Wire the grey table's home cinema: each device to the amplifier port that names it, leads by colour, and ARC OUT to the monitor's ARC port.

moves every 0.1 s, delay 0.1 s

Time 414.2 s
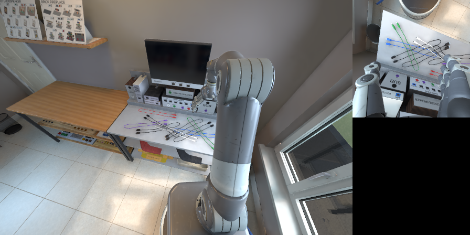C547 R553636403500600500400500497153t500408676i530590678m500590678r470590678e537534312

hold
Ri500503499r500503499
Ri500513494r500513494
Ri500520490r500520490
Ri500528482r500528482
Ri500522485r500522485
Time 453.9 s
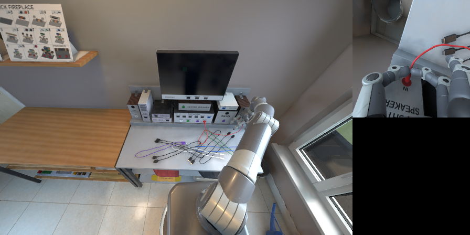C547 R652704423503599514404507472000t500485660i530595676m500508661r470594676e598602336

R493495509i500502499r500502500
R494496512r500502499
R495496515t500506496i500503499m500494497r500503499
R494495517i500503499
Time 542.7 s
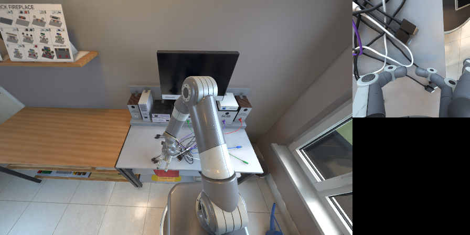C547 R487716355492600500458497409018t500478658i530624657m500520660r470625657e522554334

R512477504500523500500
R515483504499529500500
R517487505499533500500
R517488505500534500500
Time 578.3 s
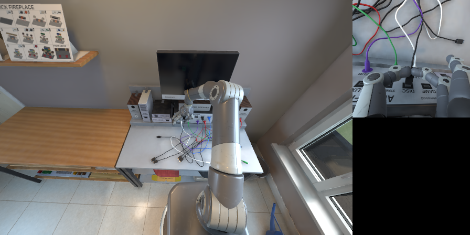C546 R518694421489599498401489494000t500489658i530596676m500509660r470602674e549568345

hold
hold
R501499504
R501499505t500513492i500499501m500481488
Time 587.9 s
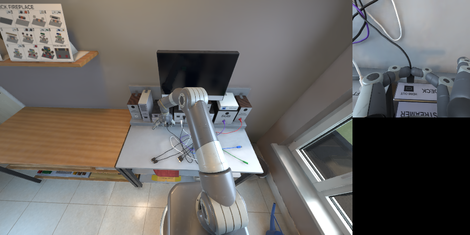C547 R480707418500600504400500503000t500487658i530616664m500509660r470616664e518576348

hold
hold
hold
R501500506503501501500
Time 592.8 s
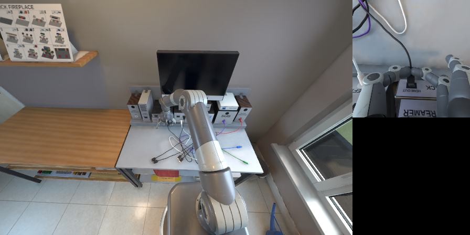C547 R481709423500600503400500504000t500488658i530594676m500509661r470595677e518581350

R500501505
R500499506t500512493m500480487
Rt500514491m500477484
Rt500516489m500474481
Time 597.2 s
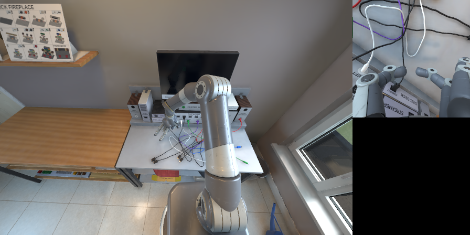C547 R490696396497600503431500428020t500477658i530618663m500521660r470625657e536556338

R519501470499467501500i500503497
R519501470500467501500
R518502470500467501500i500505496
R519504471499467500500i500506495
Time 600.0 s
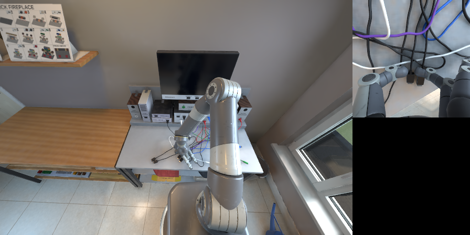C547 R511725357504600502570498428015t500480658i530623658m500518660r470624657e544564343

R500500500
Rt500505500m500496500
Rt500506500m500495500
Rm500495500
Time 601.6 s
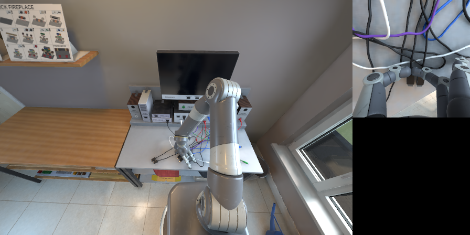C547 R511725357505600502570498428000t500488658i530610669m500509661r470614665e544564343

Rr500492505
Ri500501499r500492505
Rr500492505
Rr500492505
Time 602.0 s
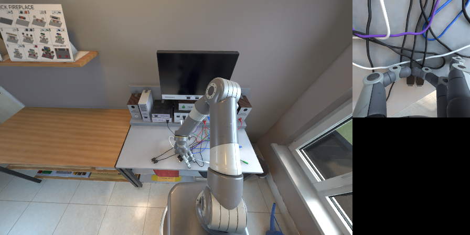C547 R511724357505600502570498428000t500488658i530605672m500509661r470607670e544564343

R500500500r500492505
R500495501i500503498r500492504
R499489501501501501500r500491504
R494482502501504501500
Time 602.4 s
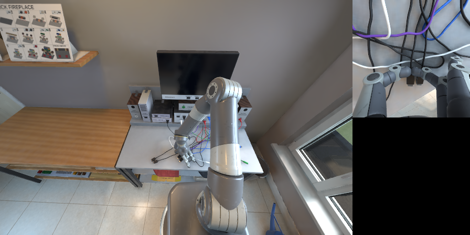C547 R511722357505600502569498428000t500488658i530604673m500509661r470599674e545562341

R487478504500509501500r500496502
R476480507499517503500
R466484511499524504500
R462487512498527504500
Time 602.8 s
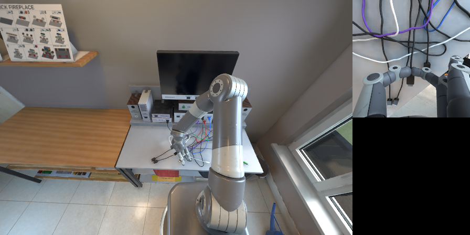C547 R501713360501600501549500413000t500488658i530604673m500509661r470595676e545559339

R460487512498527505500
R461487511499527505500
R463485511500528504500
R469479509500529503500e489492494
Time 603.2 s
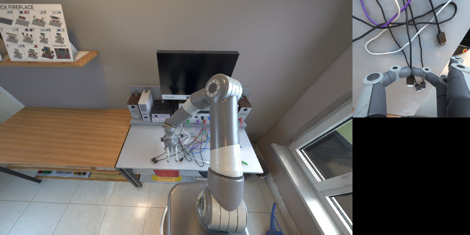C547 R484707366495600500508500400000t500488658i530604673m500508661r470595676e539559339

R476474508500531501500e490488490
R479476518500533500500e486491493
R476481528500533500500
R475487535500533500500
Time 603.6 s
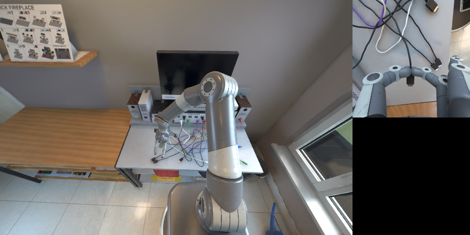C547 R473697374495600502459500409000t500488658i530604673m500508661r470595676e533555337

R477489537500534500500
R478490538500534500500
R479491539500533499500
R479493540500533499500
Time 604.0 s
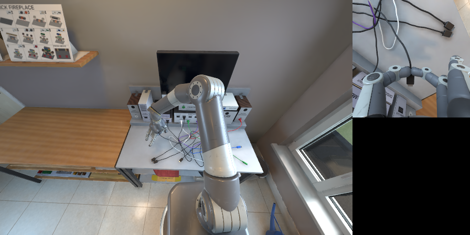C547 R463693391497600504418500442000t500488658i530604673m500508661r470595676e523560339

R479494542500533500500
R481496543500532500500
R483498542500530500500
R488501535501523500500
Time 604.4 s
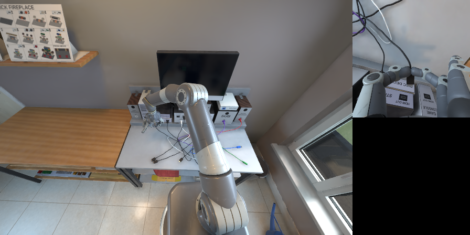C547 R455691410500600503401500489000t500488658i530604673m500508661r470595676e512572344

R495503526501515500500
R499503519501507500500
R500502513
R501502507501500500500
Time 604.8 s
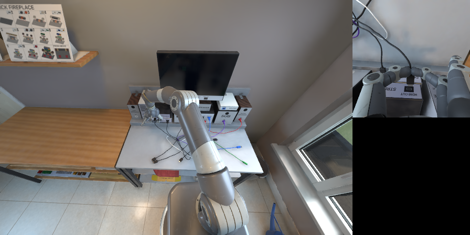C547 R454692419501600504400500503000t500488658i530604673m500508661r470595676e508579347

R501500502
hold
hold
hold
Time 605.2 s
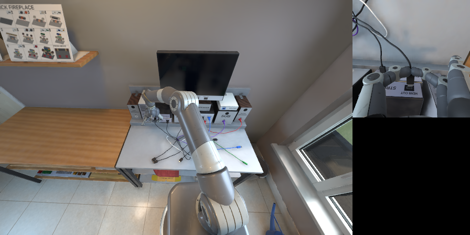C547 R454693419501600504400500503000t500488658i530604673m500508661r470595676e508579347

hold
R502500506498498499500
R504501511495497498500
R503503510496498499500
R501503507
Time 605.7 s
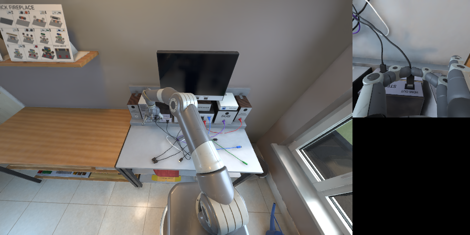C547 R455693422502600500400502500000t500488658i530604673m500508661r470595676e507585349

R500502505500499500500
R500503505
R500502506
R500499506
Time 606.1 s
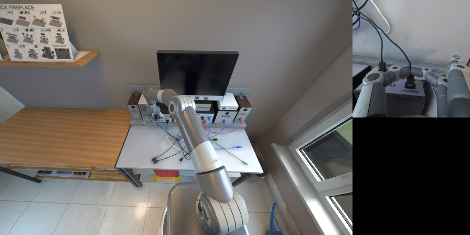C547 R455695424502600499400502499000t500488658i530604673m500508661r470595676e506589349

hold
hold
R500496507t500513492m500480486
R499494510t500511493m500482488
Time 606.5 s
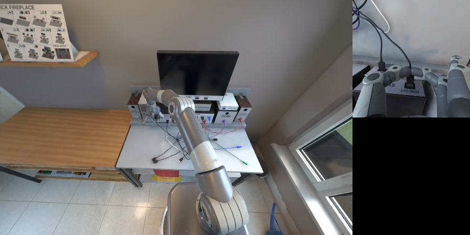C546 R455694425502600499400502499000t500488659i530604673m500508661r470595676e506590350

R500495514t500510494m500484490
R502496518t500509494m500485491
R504497520m500486491
R504497520t500509495m500487492
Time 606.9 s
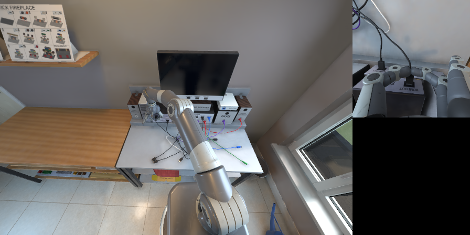C546 R455693427502600498400502499000t500487659i530605673m500508661r470595676e504593351

R505498519t500508495
hold
R506498519m500488493
hold
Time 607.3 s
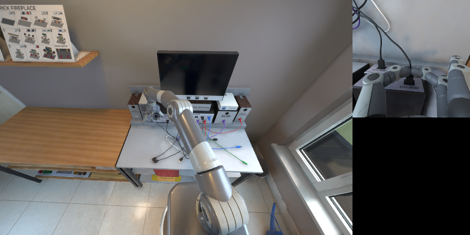C546 R454693428502600498400502500000t500487659i530605672m500508661r470595676e504594352

R506498518i500505497
R504499514501499500500t500504496i500509494m500493494r500506497
R503499509t500498498m500502497r500513493
R502499505500499500500t500494499i500512491m500508499r500522487
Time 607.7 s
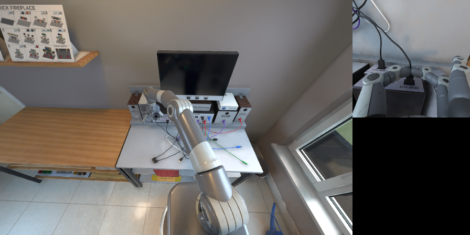C546 R454694427502600498400502500000t500487658i530611668m500509660r470599674e504592351

R500499502t500493500m500509500r500524484
R500499502t500493500r500520485
R500499500499500500500t500494500i500505495m500503500r500514489
R499491496t500496500i500505495r500510491
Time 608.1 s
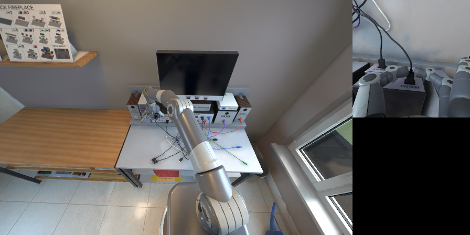C547 R454693427502600499400502499014t500480658i530620661m500517660r470624658e504591350

R499482489499499500500t500496500m500503500r500507493
R503478477500492500500t500498500i500505496r500502498
R509481467500484500500m500503500r500497503
R518489462500477501500r500496504e529457488
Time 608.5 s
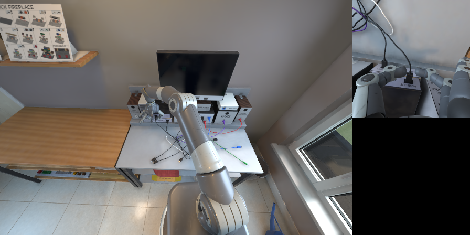C547 R455685417502600499401502487019t500477657i530621661m500520660r470629653e509577346

R527497461500472501500i500504496r500496504e535461489
R532502462500469501500
R533504462500467501500i500503497
R534506462500467501500i500504496
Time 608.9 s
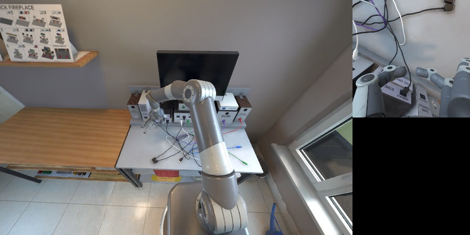C547 R470686398500600501422501438020t500477657i530621660m500520660r470625657e525561340

R535507464500467501500i500503497
R535508466500467501500i500503497
R534509467499467501500
R534509467499467501500i500503497
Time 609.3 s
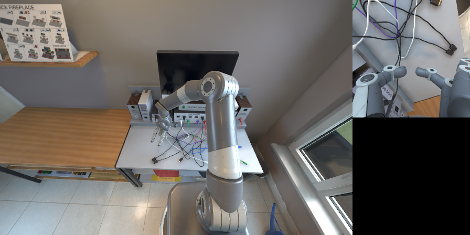C547 R483689385498600502457501410020t500477657i530621661m500520660r470625657e539553335

R535510467499467501500
R535510468499467501500
R535512468499467501500i500503497
R535513468499467501500
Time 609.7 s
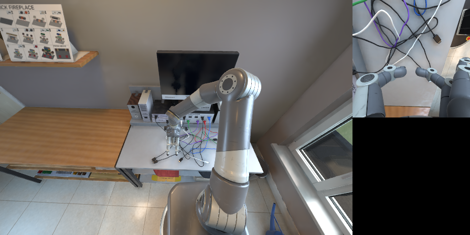C547 R499694370496600500508500400020t500477657i530619662m500520660r470625657e552550330

R535513468498467501500i500503497
R534515470498468501500i500506495
R532516472499470501500
R524516479499476500500
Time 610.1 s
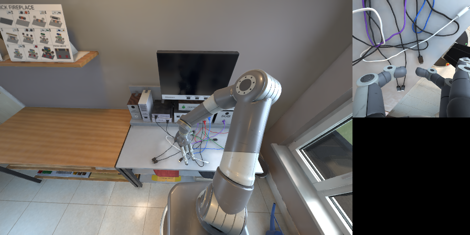C547 R513700356495600496554499416020t500477657i530621660m500520660r470625657e563550327

R513514488499483500500
R505513495499491500500
R502512498
R500507500
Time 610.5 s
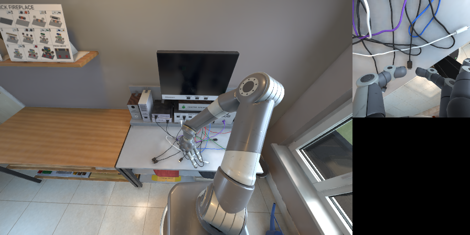C547 R517706352496600494568499426020t500477657i530624657m500520660r470625657e565554329

hold
R500500500
hold
hold
R498510499500499500500t500501500m500499500
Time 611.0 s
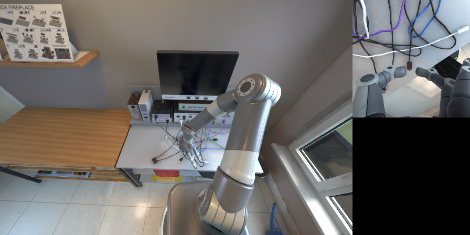C547 R517707352496600494567498426020t500477657i530624657m500520660r470625657e565554330

R495521497500498500500t500502500m500497499r500498501
R493528497t500500501m500499500r500499500e488520520
R494529497500499500500t500501500
R496525497500499500500r500502499
